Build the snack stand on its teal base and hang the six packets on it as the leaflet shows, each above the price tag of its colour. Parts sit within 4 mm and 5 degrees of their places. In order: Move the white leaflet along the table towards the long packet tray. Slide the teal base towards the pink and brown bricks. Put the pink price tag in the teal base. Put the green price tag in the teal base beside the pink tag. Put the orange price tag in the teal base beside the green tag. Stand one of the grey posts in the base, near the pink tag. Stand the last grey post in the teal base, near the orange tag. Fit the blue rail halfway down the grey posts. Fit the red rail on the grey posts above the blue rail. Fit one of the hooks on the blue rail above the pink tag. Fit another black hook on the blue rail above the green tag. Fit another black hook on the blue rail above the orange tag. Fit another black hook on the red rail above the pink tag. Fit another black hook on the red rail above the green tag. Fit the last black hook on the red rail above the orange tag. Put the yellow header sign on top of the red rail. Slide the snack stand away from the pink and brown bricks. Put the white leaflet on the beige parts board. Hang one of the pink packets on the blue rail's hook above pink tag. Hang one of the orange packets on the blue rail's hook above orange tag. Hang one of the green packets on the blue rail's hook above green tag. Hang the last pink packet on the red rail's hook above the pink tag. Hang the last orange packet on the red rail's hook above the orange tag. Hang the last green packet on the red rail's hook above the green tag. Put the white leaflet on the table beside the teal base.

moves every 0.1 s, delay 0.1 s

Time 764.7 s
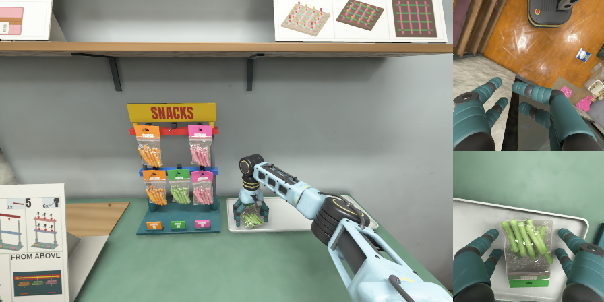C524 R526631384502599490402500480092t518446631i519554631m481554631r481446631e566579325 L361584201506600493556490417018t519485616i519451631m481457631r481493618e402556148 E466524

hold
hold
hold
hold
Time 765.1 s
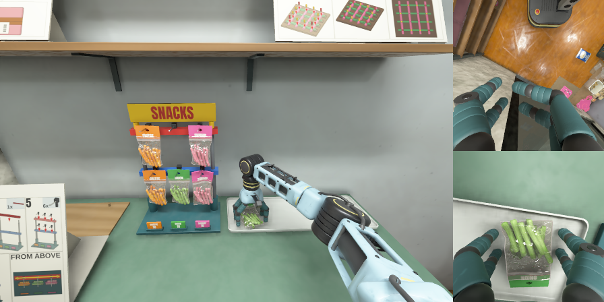C524 R526631384502599490402500480092t518446631i519554631m481554631r481446631e566579325 L361584201506600493556490417018t519485616i519451631m481457631r481493618e402556148 E466524

hold
hold
hold
Rt500501500i500499500m500499500r500501500
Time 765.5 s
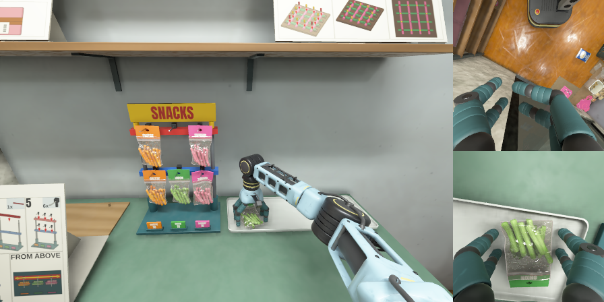C524 R526631384502599490402500480092t518446631i519554631m481554631r481446631e566579325 L361584201506600493556490417018t519485616i519451631m481457631r481493618e402556148 E466524

Rt500518500i500486501m500486501r500514501
Rt500525500i500483502m500483502r500517502
Rt500522500i500483501m500483501r500517501
Ri500485500m500485500r500515500
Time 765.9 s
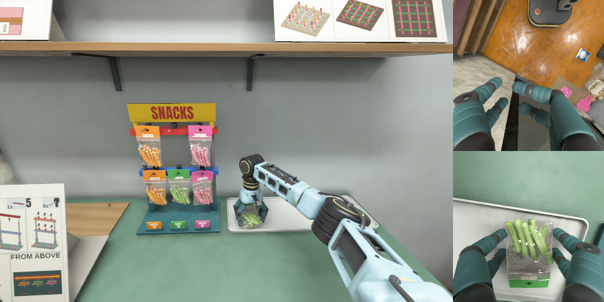C524 R526631384502599490402500480063t518464632i519543632m481543632r481457632e566579325 L361584201506600493556490417018t519485616i519451631m481457631r481493618e402556148 E466524

Ri500488499m500483499r500517499
Rm500485498r500516498
Ri500493499m500484498r500516498
Rm500489497r500515497
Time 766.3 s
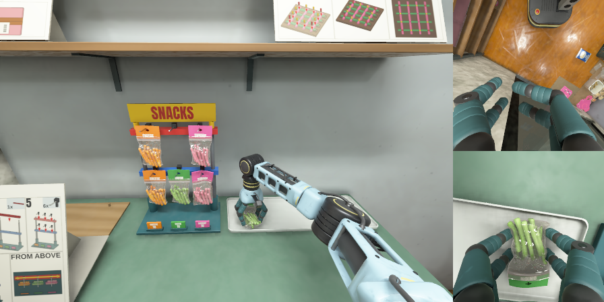C524 R526631384502599490402500480047t518470632i519533632m481529632r481471632e566578325 L361584201506600493556490417018t519485616i519451631m481457631r481493618e402556148 E466524

Rm500498499r500512497
Rm500503499r500506497
Rm500504500r500497499
Rr500493501
